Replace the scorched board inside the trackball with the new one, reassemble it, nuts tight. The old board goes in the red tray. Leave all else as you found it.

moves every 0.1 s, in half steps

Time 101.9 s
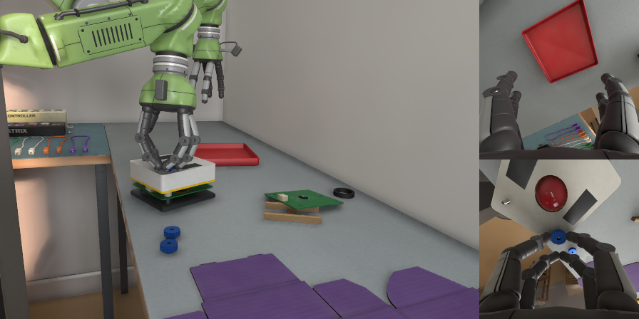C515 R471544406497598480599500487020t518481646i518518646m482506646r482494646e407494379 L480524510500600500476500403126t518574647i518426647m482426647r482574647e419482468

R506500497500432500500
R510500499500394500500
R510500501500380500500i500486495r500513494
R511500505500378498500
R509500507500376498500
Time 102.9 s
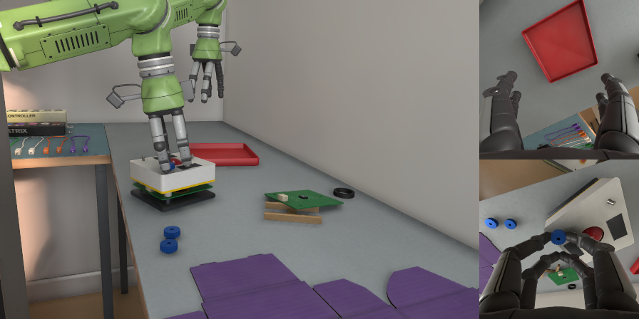C515 R475544411519598505474500597019t519482646i518517646m482506646r482495646e396496372 L480524510500600500476500403126t518574647i518426647m482426647r482574647e419482468

R494500513502376498500
R491500511500376498500
R489500509500378500500
R487500508502378500500
R484500504502378500500
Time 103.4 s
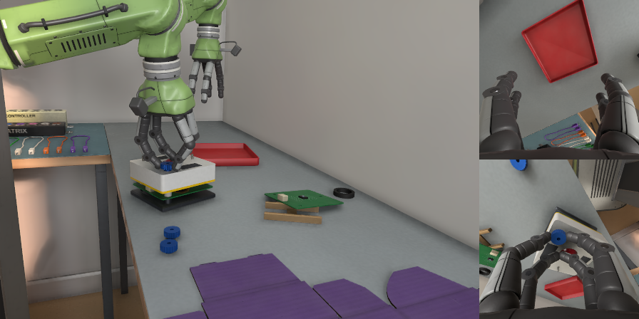C515 R472544414504598520402500519019t519482646i518517646m482506646r482495646e399494372 L480524510500600500476500403126t518574647i518426647m482426647r482574647e419482468

R484500502502378500500
R486500500500378500500
R485500496500378500500
R485500492502376500500
R489500489502378502500
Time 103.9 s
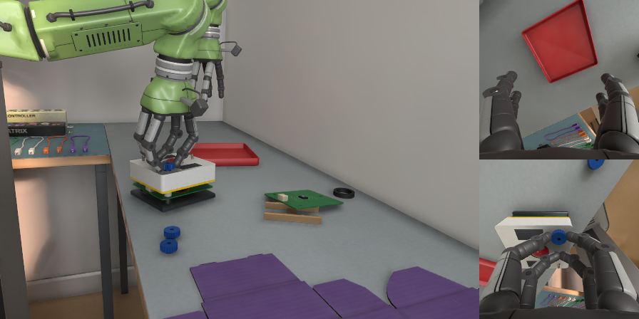C515 R468544412484598512439500421019t519482646i518517646m482506646r482495646e407490375 L480524510500600500476500403126t518574647i518426647m482426647r482574647e419482468

R491500489500378500500
R492500487500378500500
R496500486500378500500
R498500486500378502500t500505499i500491498m500492497r500507497
R502498486500376500500t500501500i500499500m500499500r500501500
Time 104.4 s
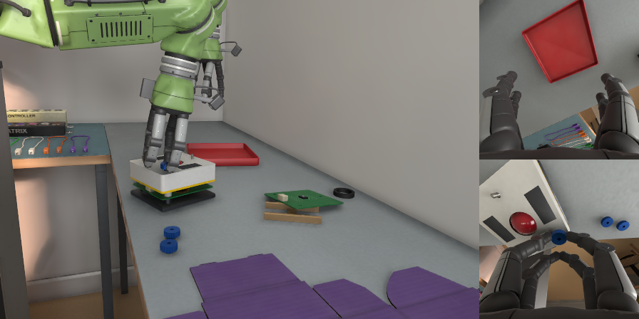C515 R468544408482598491543500410019t519482646i518518646m482506646r482495646e411483379 L480524510500600500476500403126t518574647i518426647m482426647r482574647e419482468

R501498492500422500500t500499500i500501500m500501500r500499500
R494500501500516500500t500499500i500501500m500501500r500499500
R491500507500588500500t500498499i500501499m500502499r500498499
R493498511500616500500t500497499i500501499m500502499r500498499
R496498513500622500500t500495500i500504499m500509500r500491500
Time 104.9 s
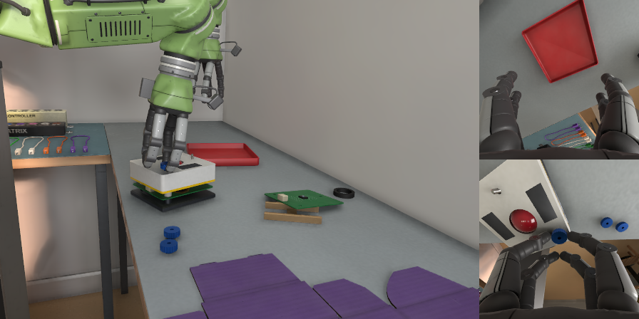C515 R467544409480598494526500403025t519480645i518521646m482509645r482492645e410484378 L480524510500600500476500403126t518574647i518426647m482426647r482574647e419482468

R498498512500622500500t500497501i500504500m500513501r500487501
R502498514500620500500t500500501i500502501r500488501
R504500512500620500500i500499501
R507500509500620500500i500498500
R509498507500622500500i500498500
